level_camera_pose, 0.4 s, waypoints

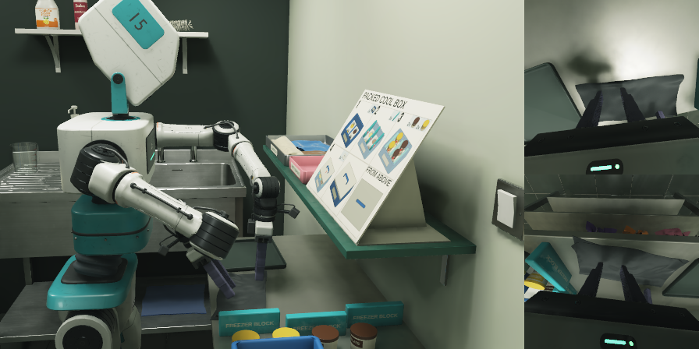R -80 631 1245, 55 84 0, -1 1 100, 42. L 1 622 1336, -7 100 0, 2 0 -100, 42. Base. Camera 673, 0 24 97, 100 -1 0
R480658561555584500499501600042 L500656584493600500502500400042 B500500500

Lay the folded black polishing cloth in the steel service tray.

R479661572556583499501501600042 L502661573491600500499500400042
